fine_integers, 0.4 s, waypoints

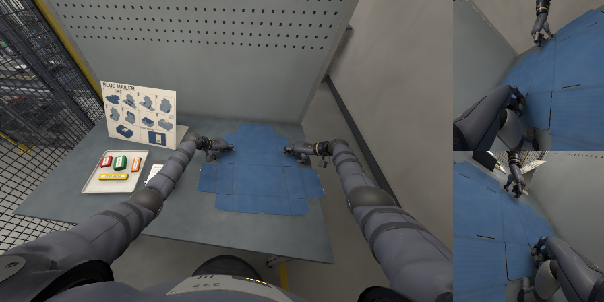R 649 -295 2, 10 16 -98, 52 83 19, 30, tips 15 15 107, 16 78 107, 6 43 74, -10 40 66, -21 39 59. L 643 59 2, 11 -15 -98, -55 82 -18, 30, tips 14 -16 107, 16 -78 108, 6 -43 75, -10 -40 66, -21 -39 60. Base. Head 4 51. Camera 124 6 680, 63 5 -78, 8 -100 0
64948,-29521,238,8425,29540,2778,3013,1521,1545,10702,1594,7791,10724,576,4324,7410,-1008,3976,6567,-2140,3876,5939,64313,5872,208,-8967,29385,-2688,2981,1423,-1573,10713,1592,-7758,10774,587,-4349,7454,-991,-4013,6591,-2148,-3899,5964,0,0,0,756,8891

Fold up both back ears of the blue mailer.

64929,-28714,670,8436,29579,2865,2923,1775,1645,10630,1582,7722,10752,574,4322,7400,-1017,3993,6587,-2077,3854,5951,64300,5074,538,-8967,29421,-2788,3046,1723,-1473,10713,1536,-7808,10765,588,-4351,7464,-994,-4019,6620,-2115,-3903,6005,-2,0,0,748,8890
